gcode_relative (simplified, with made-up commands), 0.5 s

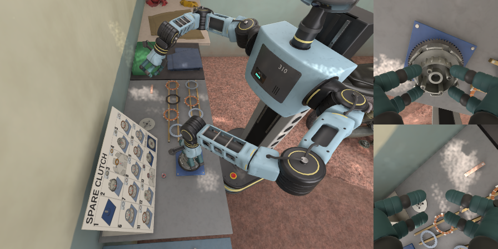R 512 -347 893, 46 -11 -88, -77 -53 -34, 24, tips 19 -20 109, 19 20 109, -19 19 109, -19 -19 109. L 482 73 757, -1 0 -100, -2 -100 0, 35, tips 19 26 111, 19 -26 111, -19 -26 112, -19 26 112. Base. Camera 653 348 1450, -27 -52 -81, -91 42 4

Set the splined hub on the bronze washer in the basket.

T1 G91 G1 X0.0 Y0.0 Z0.0 A0.0 B0.0 C0.0 S23.6
T2 G91 G1 X-0.4 Y0.3 Z-12.1 A0.0 B0.0 C0.0 S20.2
